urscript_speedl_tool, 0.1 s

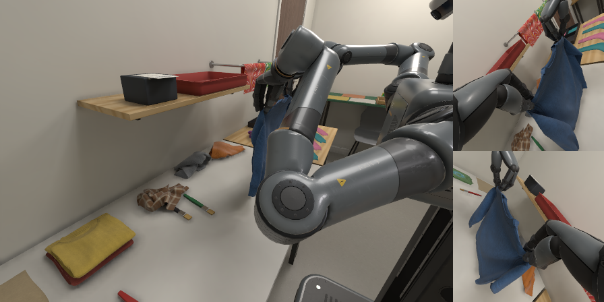R 264 157 854, -21 98 3, -96 -20 -19, 0, tips 15 40 123, 24 50 125, 6 50 125, -13 47 121. L 130 155 640, -11 98 18, 27 21 -94, 0, tips 15 -42 124, 24 -53 126, 6 -51 126, -13 -47 121. Base. Camera 1317, 1 43 90, 100 -2 0

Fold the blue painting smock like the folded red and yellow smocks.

speedl(in_tool([0.008, -0.006, -0.026, 0.00, 0.00, 0.00]), a=5) # right
rq_move(255) # right
set_thumb([0.000, 0.000, 0.000]) # right
set_index([0.000, 0.000, 0.000]) # right
set_middle([0.000, 0.000, 0.000]) # right
set_ring([0.000, 0.000, 0.000]) # right
speedl(in_tool([0.006, 0.005, -0.027, 0.00, 0.00, 0.00]), a=5) # left
rq_move(253) # left
set_thumb([0.000, 0.000, 0.000]) # left
set_index([0.000, 0.000, 0.000]) # left
set_middle([0.000, 0.000, 0.000]) # left
set_ring([0.000, 0.000, 0.000]) # left
set_base([0.000, 0.000, 0.00])
